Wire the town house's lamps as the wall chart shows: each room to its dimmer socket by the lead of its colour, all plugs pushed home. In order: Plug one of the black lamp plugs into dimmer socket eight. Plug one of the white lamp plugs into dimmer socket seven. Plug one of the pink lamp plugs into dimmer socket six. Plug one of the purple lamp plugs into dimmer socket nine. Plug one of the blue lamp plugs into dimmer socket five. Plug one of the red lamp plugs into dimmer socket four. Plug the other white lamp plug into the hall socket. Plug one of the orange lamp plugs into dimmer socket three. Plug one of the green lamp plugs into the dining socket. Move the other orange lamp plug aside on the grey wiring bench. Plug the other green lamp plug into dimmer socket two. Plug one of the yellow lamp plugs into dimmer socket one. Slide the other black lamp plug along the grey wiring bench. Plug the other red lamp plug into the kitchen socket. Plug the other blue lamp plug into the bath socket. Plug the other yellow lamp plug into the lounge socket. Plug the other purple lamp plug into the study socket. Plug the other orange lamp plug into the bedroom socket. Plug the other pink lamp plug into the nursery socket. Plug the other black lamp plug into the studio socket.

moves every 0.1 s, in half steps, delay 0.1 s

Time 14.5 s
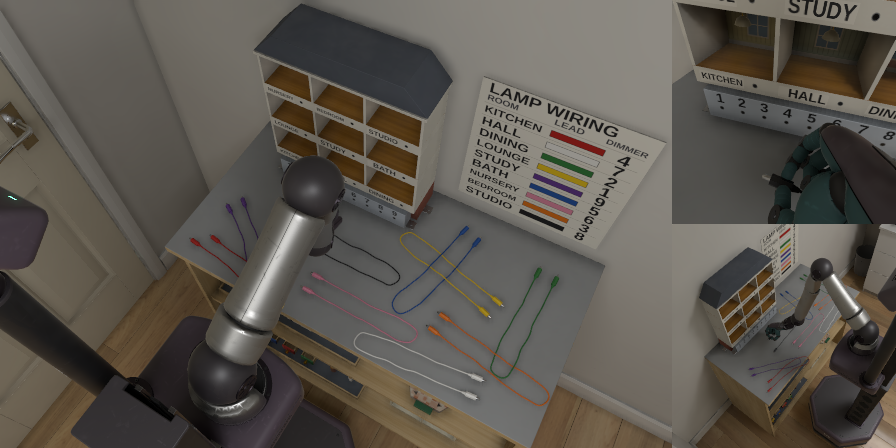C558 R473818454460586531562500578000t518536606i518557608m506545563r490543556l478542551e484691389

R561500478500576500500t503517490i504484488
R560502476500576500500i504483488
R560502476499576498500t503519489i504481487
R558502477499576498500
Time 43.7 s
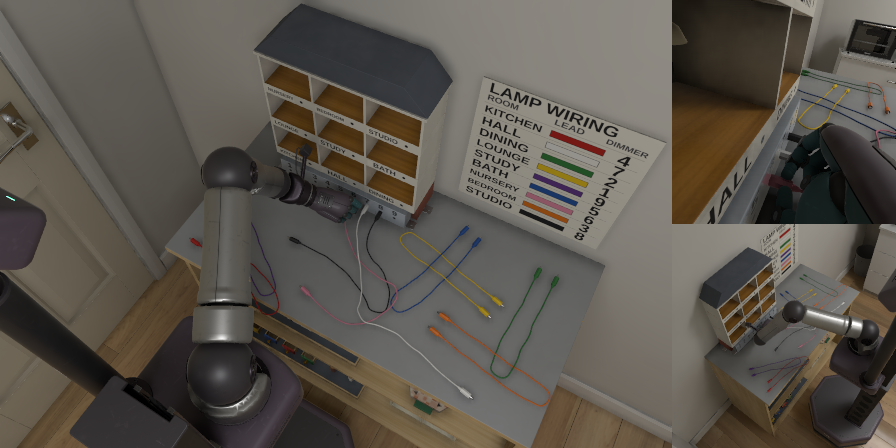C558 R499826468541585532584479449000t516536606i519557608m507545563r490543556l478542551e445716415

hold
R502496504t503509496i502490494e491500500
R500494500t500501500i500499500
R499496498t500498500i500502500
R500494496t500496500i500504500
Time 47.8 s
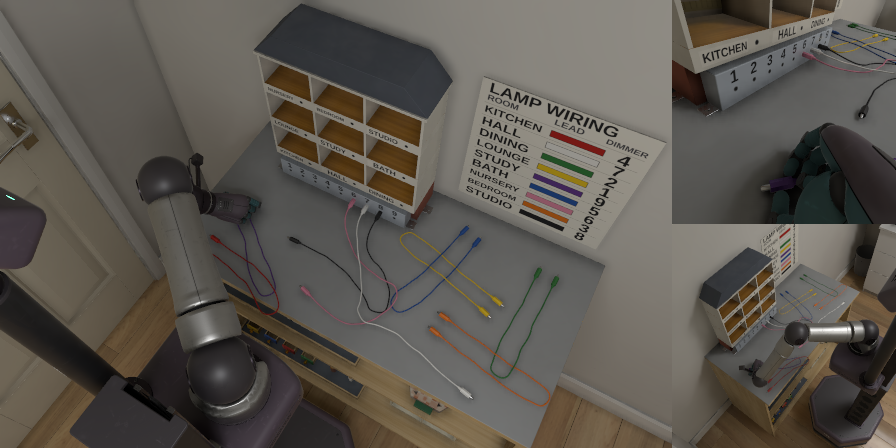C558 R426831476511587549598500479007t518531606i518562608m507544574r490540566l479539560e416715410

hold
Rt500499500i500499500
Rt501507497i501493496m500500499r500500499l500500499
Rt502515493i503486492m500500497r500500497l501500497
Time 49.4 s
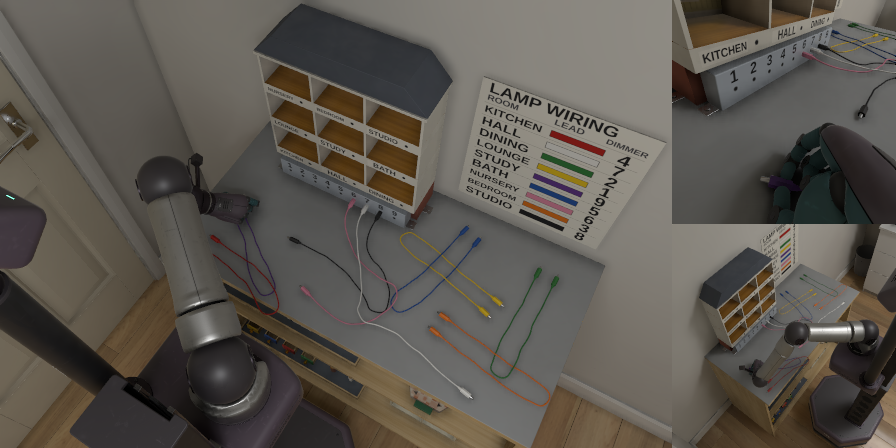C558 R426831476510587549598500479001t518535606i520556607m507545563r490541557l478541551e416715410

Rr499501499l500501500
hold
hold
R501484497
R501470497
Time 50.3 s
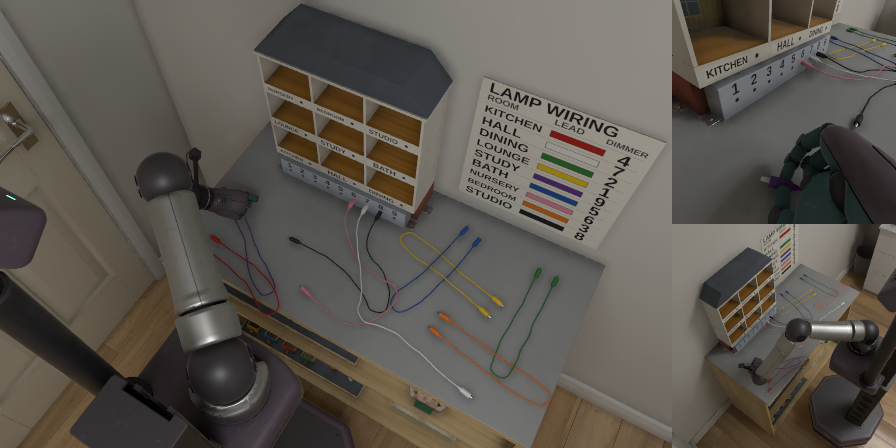C558 R426824476510587549598500479000t518535606i520556607m507545563r490542556l478542551e417710409

hold
hold
R514470492500506500500e502480492
R534448483501512502500
R577448466501516506500
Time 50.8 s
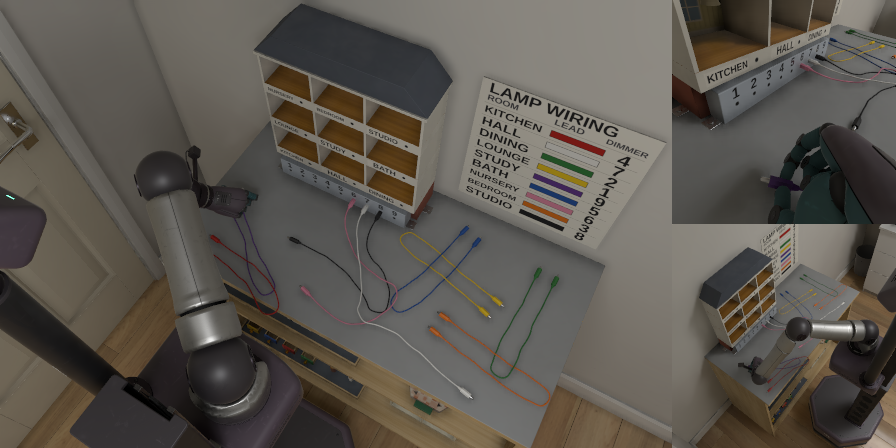C558 R427823476511587549598500478000t518535606i520556607m507545563r490542556l478542551e417709408

R616470450503514510500
R646490438504514511500
R655498433504512511500e566450484
R656500430502512512500e564456483
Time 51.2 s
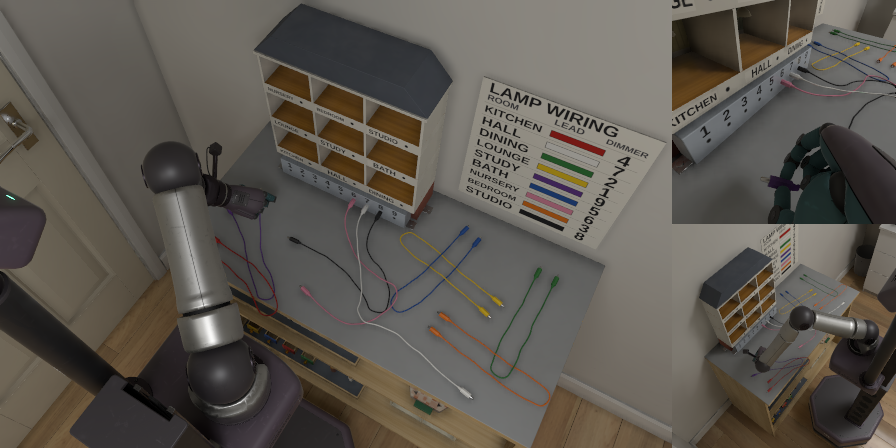C558 R446817468511586549595506469000t518535606i520556607m507545563r490542556l478542551e429696405

R656500430502512512500
R656500430505512513500
R656500430505512513500
R657500429505512513500
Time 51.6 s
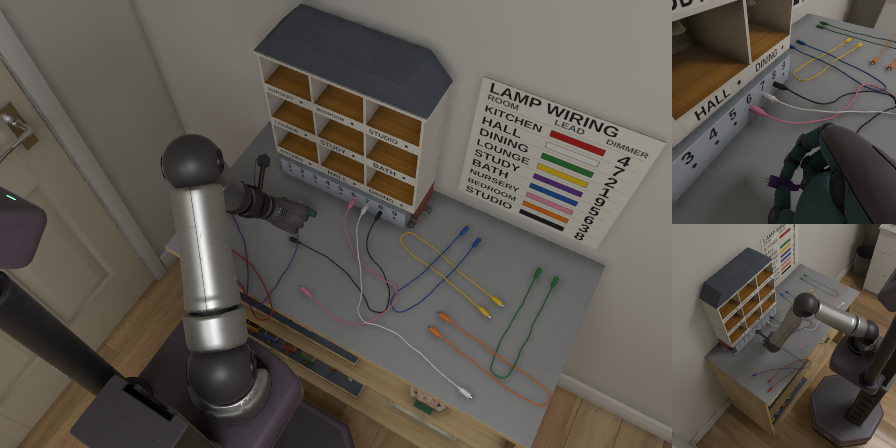C558 R469817458508586550593512464000t518535606i520556607m507545563r490542556l478542551e437692403

R657500429504512511500e565486489
R657500432506512511500
R652504436506512511500
R640516459505514509500
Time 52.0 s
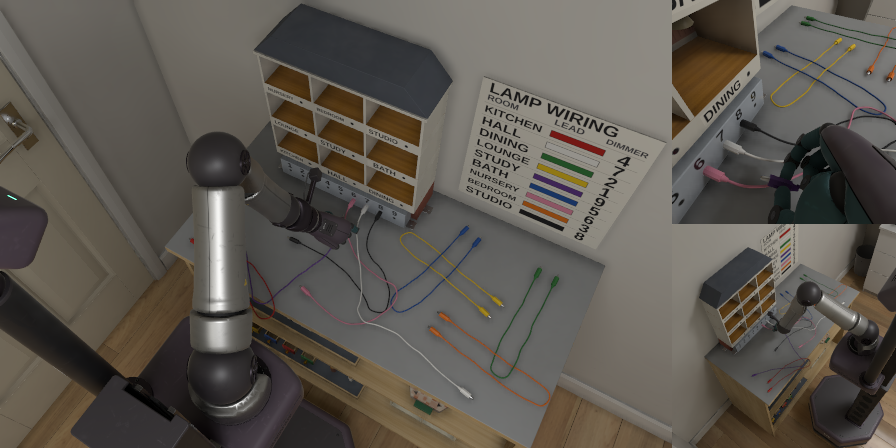C558 R495818447505585553589520459000t518535606i520556607m507545563r490542556l478542551e448689401

R621530488504514507500
R589540517503512505500
R561542532502510504500
R533530527t501511495i501489494r500501500
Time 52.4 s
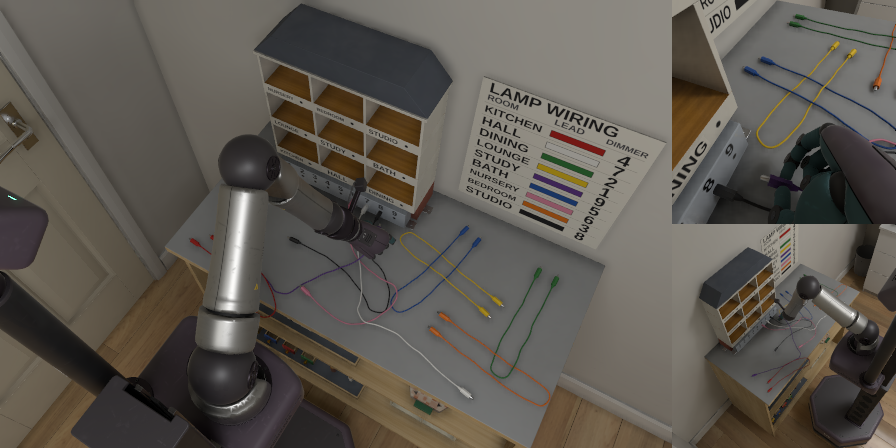C558 R517823445506584554584526452000t518535606i520556607m507545563r490542556l478542551e462695403

R515516515500504500500t501508496i501491495
hold
hold
hold
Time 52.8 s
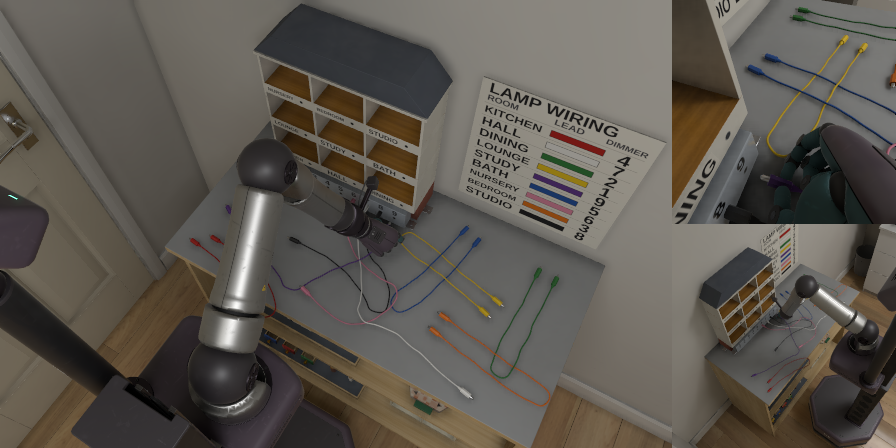C558 R520826447506584554583526450000t518535606i520556608m507545563r490543556l478542551e465698404

R504502507500508500500
R509506516500514500500
R512508518500518500500
R511506517500514500500
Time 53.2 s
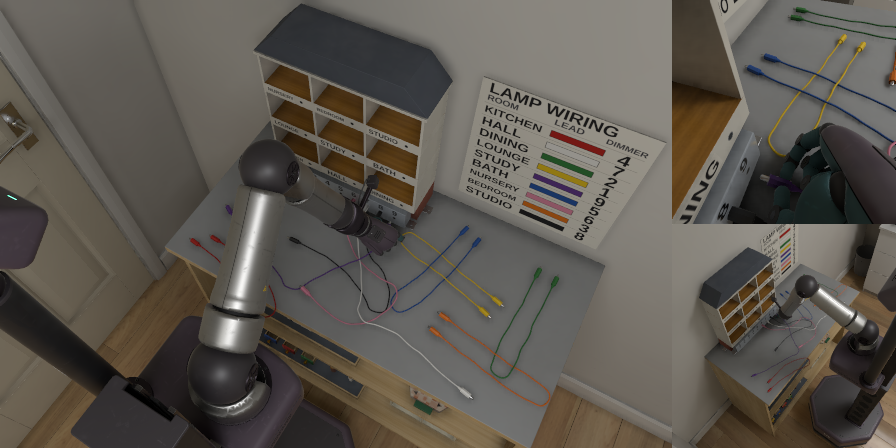C558 R521827449509584554580526446000t518535606i520556608m507545563r490543556l478542551e468699404

R509502513
R509500511
hold
hold
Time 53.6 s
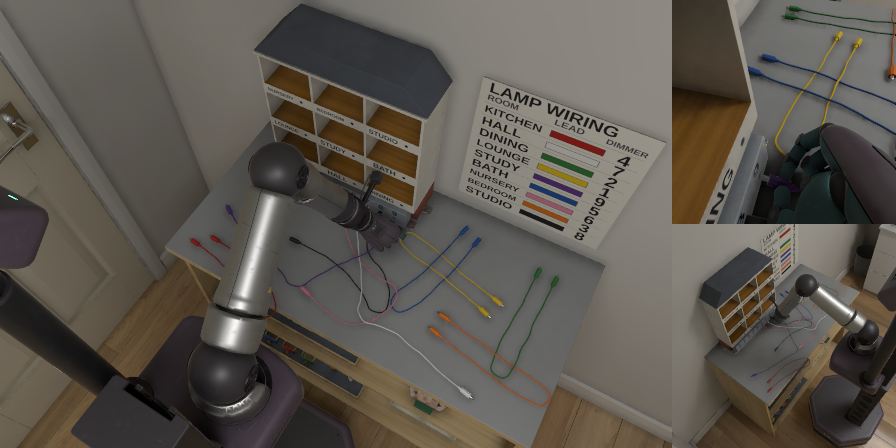C558 R523827452512584553578525442000t518535606i520556608m507545563r490543556l478542551e470701404

R501498502t501511495i501489494
Rt501513493i501487492
Rt502514492i500485490
Rt503516491i499484488
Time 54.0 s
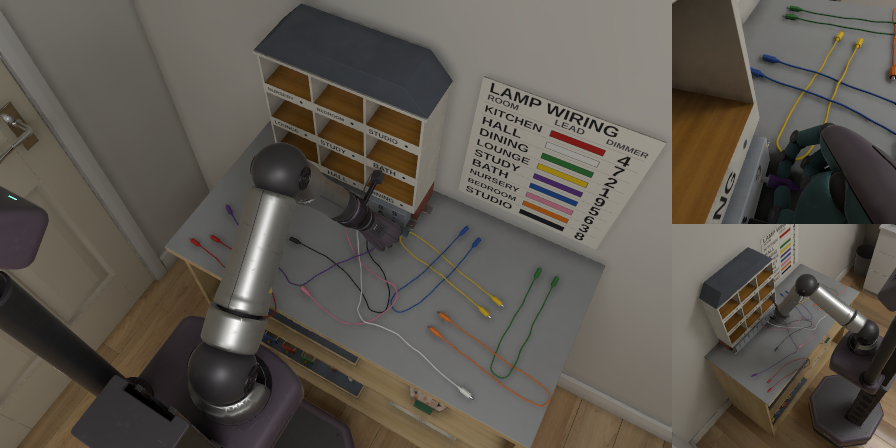C558 R523828452512584553577526442000t518535606i523556608m507545563r490543556l478542551e470701404

Rt503515491i501485489
Rt503512494i502487492r500501499l500500499
Rt503514492i502486490
R500496500t503510495i502490493m500500499
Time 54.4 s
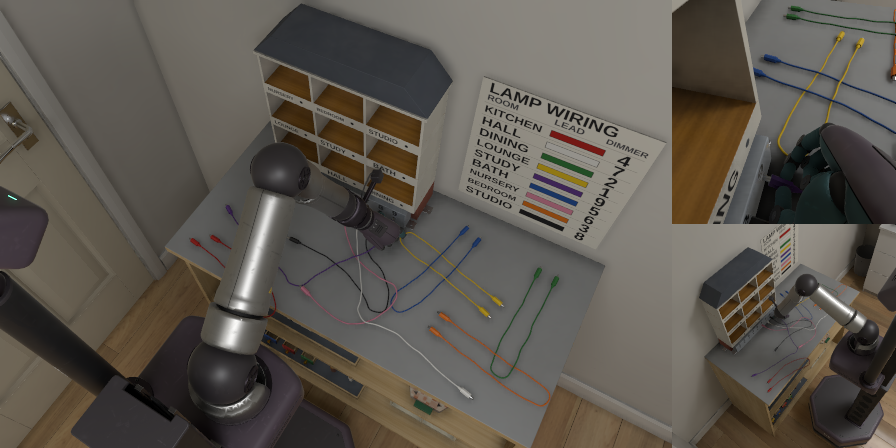C558 R523827452512584553578526442000t517536606i519556608m507545563r490543556l478542551e470701404

R500490500i502489493
R501486502t502512493i500487491
Rt503514492i499485489
R502492499t503516491i503484489m500500501
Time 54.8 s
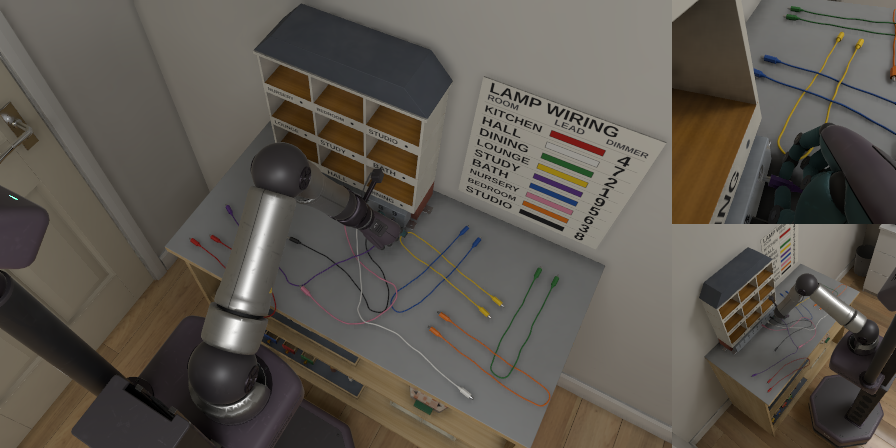C558 R523826452512584553578526442000t517536606i518556608m507545562r490544555l478542550e471700403

R504496503t503518489i504482487
R507494508t503519489
R508496510i504481486
R509494513
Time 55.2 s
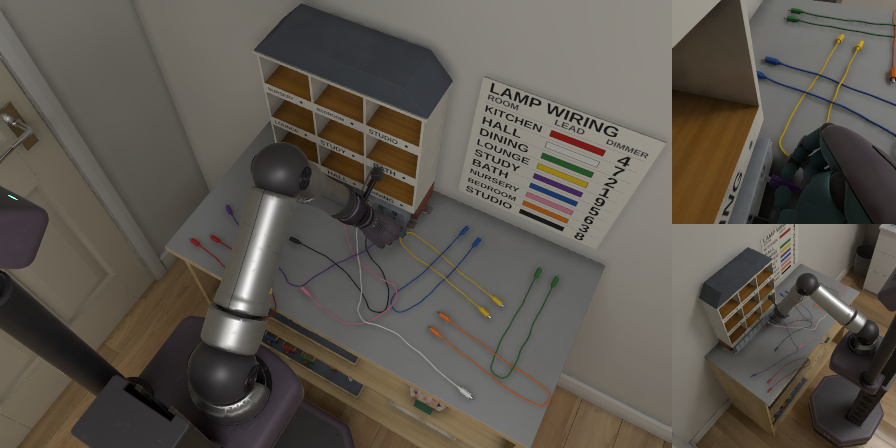C558 R523826453512584553578526442000t517536606i519556608m507545563r490544555l478542550e471700403

R510496515
hold
R508496510
hold
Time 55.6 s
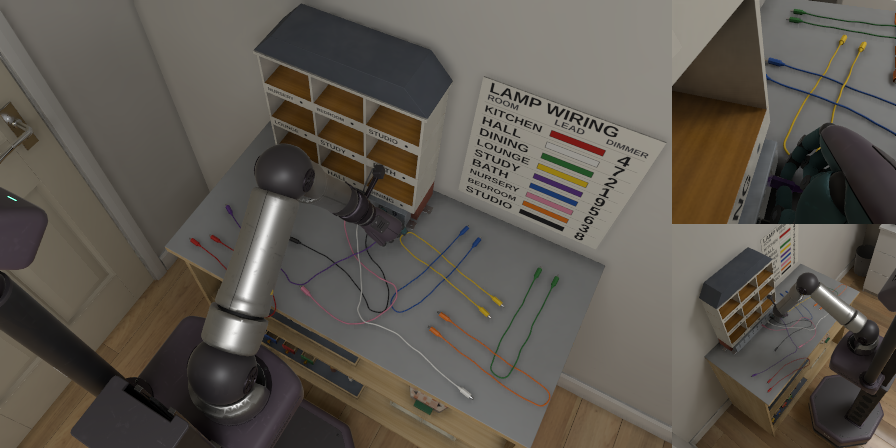C558 R524826454512584553577525442000t516536606i519557608m507545563r490544555l478542550e472701403

hold
R504496507
hold
Rt504514493i503485490
R502496504t501505498i501494497
R500496500t500499500i500501500
Rt500497500i500503500
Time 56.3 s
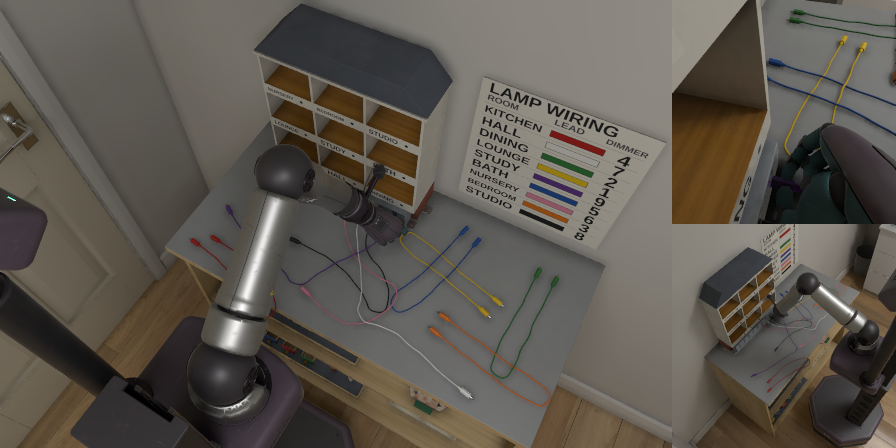C558 R524826454512584553577525442000t516536606i518557608m507545563r490544555l478542550e472701403

R496496497t501494501i500505500
R491480487t501492502i499508499m500499505r500498504l501498504
R485460472t501496500i499506499m500499506r500497506l501497504e480462484
R476444449i499502500m500500506r500499504l500499504
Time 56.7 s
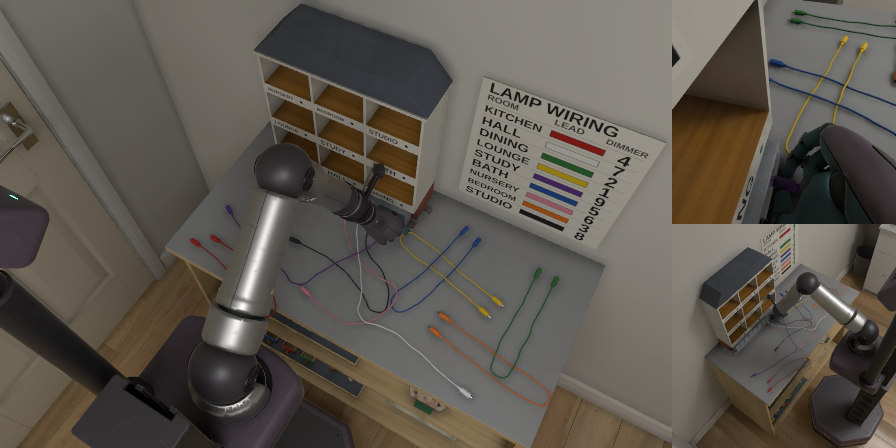C558 R524825454512584553578526442008t516530607i518563608m507545564r490543556l478541551e472700403

R477442430499496498500t501501499m500500506r500497504l500500502
R516456413495488491500i500499500m500499505r500498504
R565472407491478484500l501500502
R605488412488470479500e499504503
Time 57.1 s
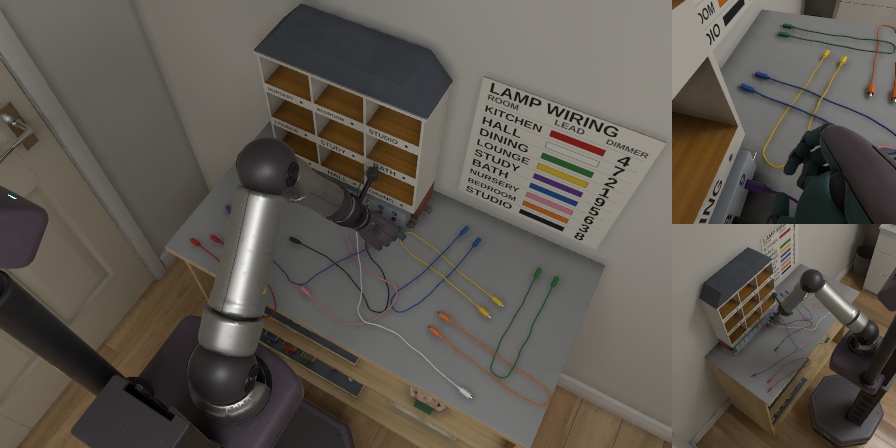C558 R521816445512584553579524444010t517529606i517565608m507544572r490539563l478540555e466690398

R617496422487468480500r500501501l500500502e551510488
R627500453489470481500m499500501r500501501l500500502
R638498493492472482500r500501501
R643504531493474483500
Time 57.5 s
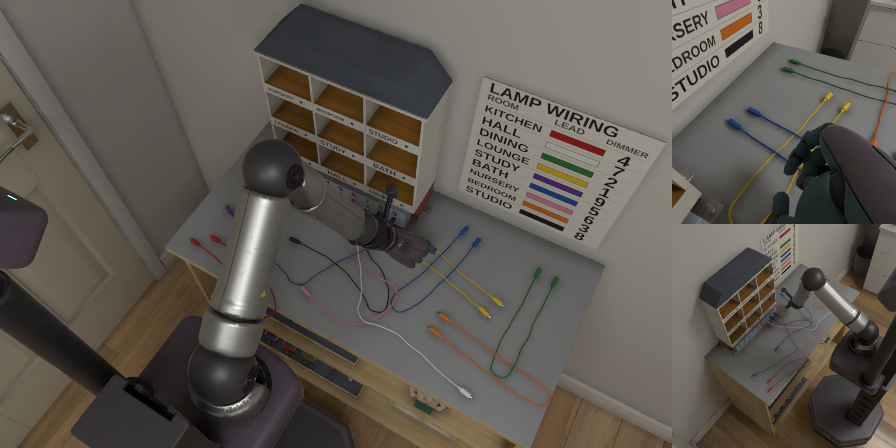C558 R542815431513586549591510459009t517530606i518565608m506543574r490540565l478540558e475692395

R636514555494476485500r500500501l500500501
R608532559496478489500
R574548551498482492500
R541548532500486496500l501499501
